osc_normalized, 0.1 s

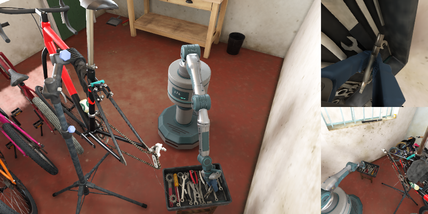R 619 512 412, 24 55 -80, 19 78 59, 7. Camera 1265 446 1845, -58 -33 -74, -49 87 -1

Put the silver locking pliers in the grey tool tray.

[-0.003, 0.003, 0.012, -0.012, -0.001, 0.000, 0.60]
